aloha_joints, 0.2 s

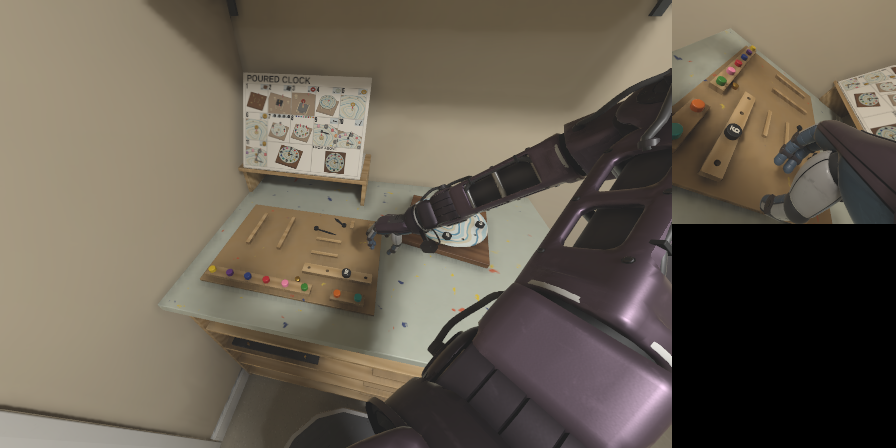R joints -6 123 -38 123 38 8 56, 364 -352 92, 7 3 -100, 88 46 7, 31, tips 13 17 105, 20 61 105, 5 61 105, -8 34 55, -18 33 50. Torso joints 606. Base. Head -34 44. Camera 118 -49 531, 60 -40 -69, -56 -83 0
[-0.110, 2.150, -0.665, 2.139, 0.666, 0.145, 0.974, 0.38, 0.013, 0.017, 0.105, 0.020, 0.061, 0.105, 0.005, 0.061, 0.105, -0.008, 0.034, 0.055, -0.018, 0.033, 0.050, 0.606, 0.000, 0.000, 0.000, -0.591, 0.760]

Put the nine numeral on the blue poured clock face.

[-0.155, 2.018, -0.453, 2.275, 0.698, -0.172, 0.991, 0.38, 0.013, 0.018, 0.105, 0.020, 0.061, 0.105, 0.005, 0.061, 0.105, -0.008, 0.034, 0.055, -0.018, 0.033, 0.050, 0.605, 0.000, 0.000, 0.000, -0.591, 0.760]
